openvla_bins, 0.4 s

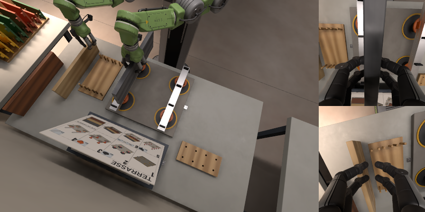R -406 -355 861, -5 33 94, 84 53 -14, 14, tips 18 -15 147, 18 15 147, -18 15 146, -18 -15 147. L -122 -194 745, -6 33 94, 92 38 -8, 14, tips 18 15 146, 18 -15 146, -18 -16 146, -18 15 146. Base. Camera 1691, 6 -33 -94

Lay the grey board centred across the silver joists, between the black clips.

130 128 127 128 128 128 29 128 128 128 128 128 128 128 128 128 128 128 128 130 128 128 128 128 128 1 128 128 128 128 128 128 128 128 128 128 128 128 128 129 128
